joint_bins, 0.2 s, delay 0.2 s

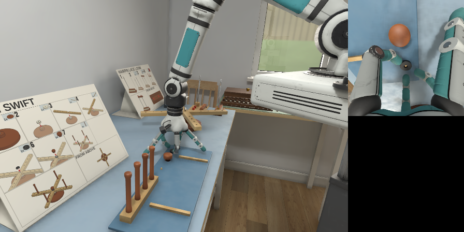R joints -30 53 109 0 18 54, 468 237 18, 0 0 -100, 91 -40 0, 38, tips 0 -27 133, 111 -36 131, 16 22 133, -16 22 133, -113 -37 129. Torso joints 774. Camera -209 736 428, 77 -56 -31, -58 -81 4

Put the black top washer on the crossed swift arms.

128 128 128 128 128 128 62 128 128 128 128 128 128 128 128 128 128 128 128 128 128 128 128
